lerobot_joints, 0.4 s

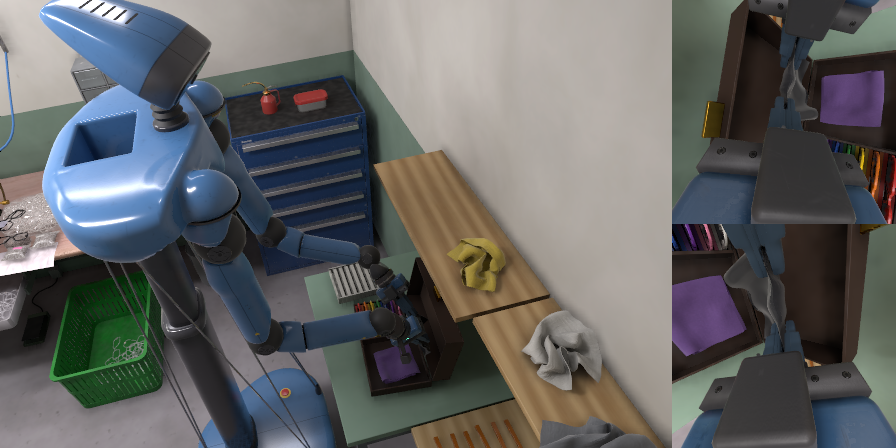R joints 3 -1 89 12 -52 -94, 561 -202 169, 60 13 -79, 80 -9 60, 8. L joints -26 13 70 36 -43 -101, 557 -115 190, 41 -65 -64, -79 9 -60, 3. Torso joints 841. Base. Camera 201 -1064 1463, 12 75 -66, 97 -24 -9
{"right_j1.pos": 2.7, "right_j2.pos": -1.1, "right_j3.pos": 89.3, "right_j4.pos": 11.8, "right_j5.pos": -51.7, "right_j6.pos": -94.4, "right_grip.pos": 8, "left_j1.pos": -25.8, "left_j2.pos": 12.8, "left_j3.pos": 70.0, "left_j4.pos": 36.3, "left_j5.pos": -43.4, "left_j6.pos": -101.4, "left_grip.pos": 3, "t1.pos": 840.6, "forward.pos": 0.0, "left.pos": 0.0, "turn_left.pos": 0.0}

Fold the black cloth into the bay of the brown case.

{"right_j1.pos": 3.6, "right_j2.pos": 1.0, "right_j3.pos": 83.5, "right_j4.pos": 15.7, "right_j5.pos": -47.4, "right_j6.pos": -98.6, "right_grip.pos": 9, "left_j1.pos": -26.0, "left_j2.pos": 14.7, "left_j3.pos": 65.2, "left_j4.pos": 36.1, "left_j5.pos": -39.8, "left_j6.pos": -102.9, "left_grip.pos": 0, "t1.pos": 840.6, "forward.pos": 0.0, "left.pos": 0.2, "turn_left.pos": 0.0}
